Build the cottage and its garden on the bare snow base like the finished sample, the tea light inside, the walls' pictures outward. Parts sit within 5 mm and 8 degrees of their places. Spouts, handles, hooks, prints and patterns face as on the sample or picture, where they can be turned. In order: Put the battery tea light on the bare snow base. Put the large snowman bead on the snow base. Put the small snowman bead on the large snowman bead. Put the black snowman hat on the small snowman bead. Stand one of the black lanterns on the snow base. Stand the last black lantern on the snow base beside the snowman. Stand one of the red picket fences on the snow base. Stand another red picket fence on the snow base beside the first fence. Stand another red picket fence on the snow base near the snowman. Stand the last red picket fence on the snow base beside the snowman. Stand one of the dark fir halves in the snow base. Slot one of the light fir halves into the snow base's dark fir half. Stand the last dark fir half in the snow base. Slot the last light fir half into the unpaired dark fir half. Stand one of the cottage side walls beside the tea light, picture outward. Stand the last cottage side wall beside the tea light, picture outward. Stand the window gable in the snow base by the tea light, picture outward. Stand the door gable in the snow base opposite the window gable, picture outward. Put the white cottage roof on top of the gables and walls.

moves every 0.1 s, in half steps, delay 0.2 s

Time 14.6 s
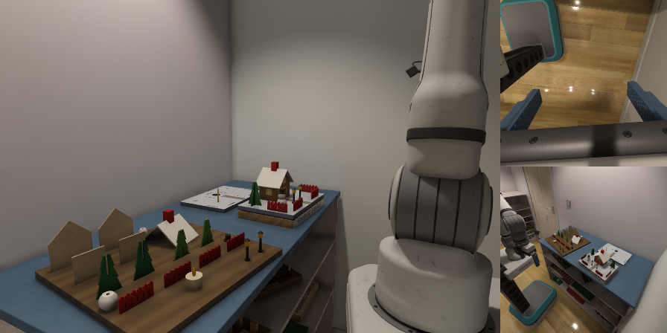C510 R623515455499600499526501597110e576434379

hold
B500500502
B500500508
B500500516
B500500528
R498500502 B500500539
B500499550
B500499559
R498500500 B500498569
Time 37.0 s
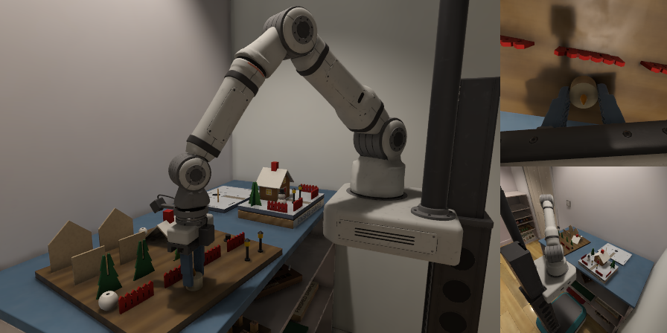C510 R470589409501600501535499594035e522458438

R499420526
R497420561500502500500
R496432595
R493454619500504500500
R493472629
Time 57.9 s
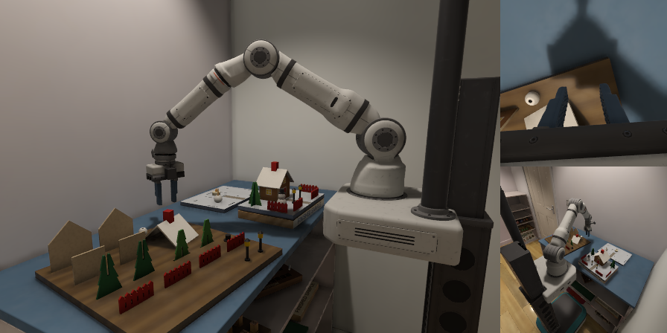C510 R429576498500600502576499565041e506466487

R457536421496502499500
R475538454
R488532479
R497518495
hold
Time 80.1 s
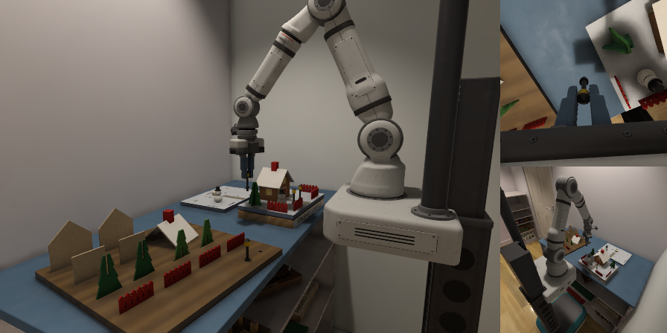C510 R497555521501600499581500558015e554428496

R478494634500504500500
R478500634500504500500
R480508633502504500500
R479518630502504498500
R479530628502504500500
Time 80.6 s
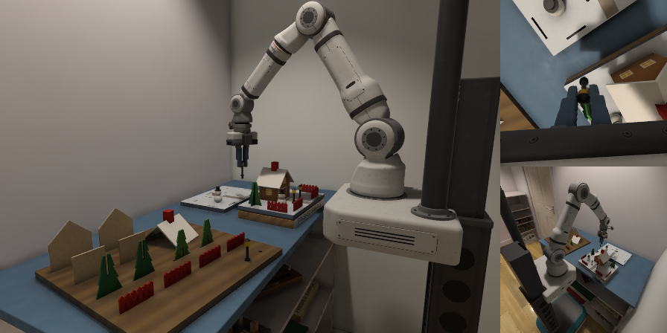C510 R492553555500600499584501555015e548436513

R481552621502504500500
R484572605502504500500
R486588575
R490590547502502500500
R495570522
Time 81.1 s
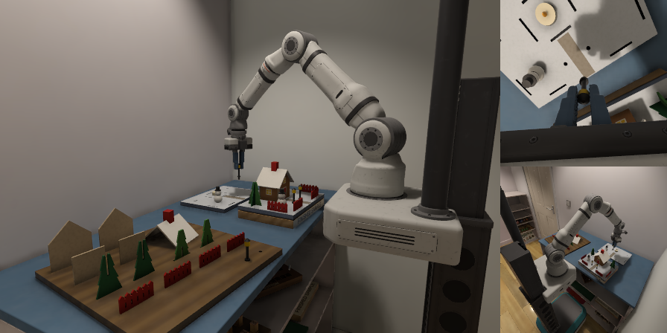C510 R488566586501600499586500552015e539454533

R499546506
R500522498
hold
hold
hold
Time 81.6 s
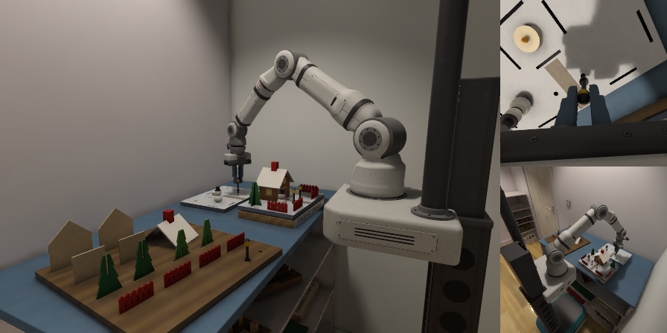C510 R487579590501600500586500551015e536461537

R498506500496500501500
R498510500494500501500
R500512500
R502508500
R502506498
R500508500
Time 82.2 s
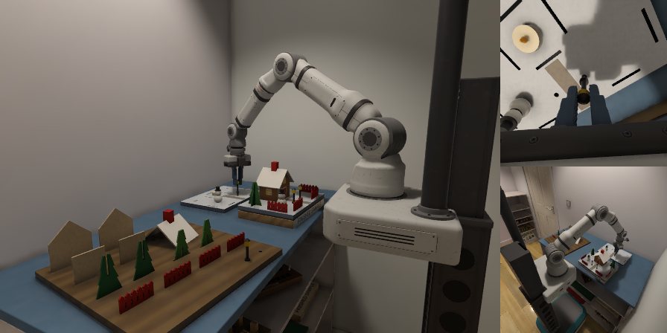C510 R487581590500600497586501551015e535463539

R500512500
R500516500
R500518498
R500518498
hold
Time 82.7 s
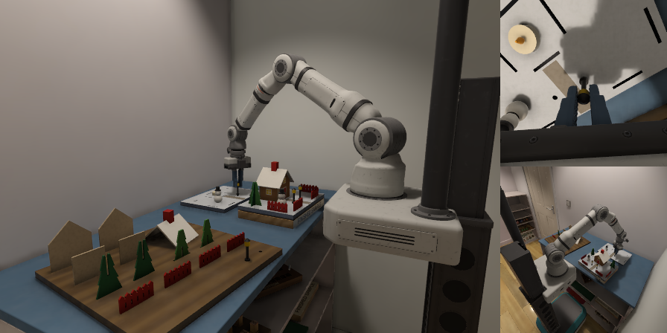C510 R487584590500600497586501551015e535465539

hold
R500508500498500500518
hold
R500508500500500500500
hold
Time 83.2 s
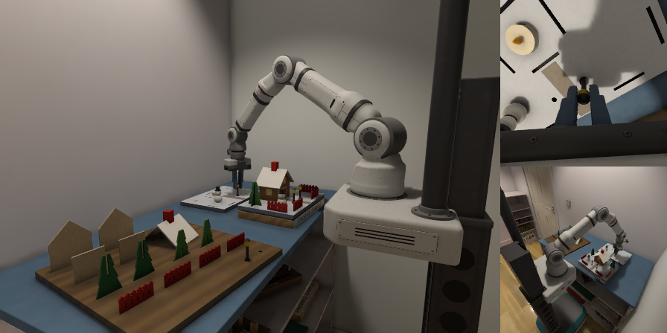C510 R487585590500600497586501551021e534466540

hold
R500498500
hold
hold
R500484500
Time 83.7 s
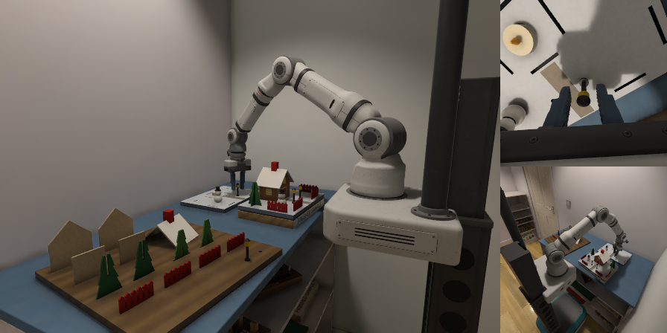C510 R487586590500600497586501551033e534465540

R500468498
R502440490
R503420476
R506418444500498500500
R509434408500496500500
